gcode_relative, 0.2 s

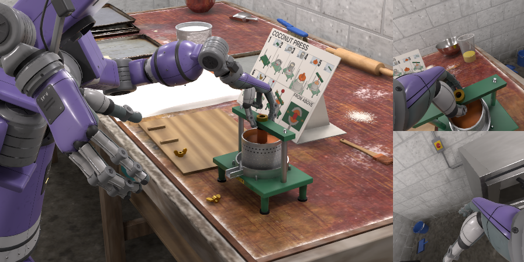R 302 -458 1324, 72 32 -61, 12 -93 -34, 96, tips 15 -12 123, 21 106 124, 4 106 125, -13 107 122. L 523 381 1008, 14 -24 -96, -85 -52 0, 37, tips 15 -21 124, 24 -72 126, 7 -72 126, -10 -43 56. Base. Camera 411 -1225 1678, -4 92 -40, 100 3 -3

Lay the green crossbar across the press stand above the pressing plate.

T2 G91 G1 X0.0 Y0.0 Z0.0 A0.0 B0.0 C0.0 S50.1
T2 M100 (thumb) 0.0 2.8 -0.5
T2 M100 (index) 0.0 -5.1 -0.1
T2 M100 (middle) 0.0 -5.6 0.0
T2 M100 (ring) 0.0 0.7 4.2
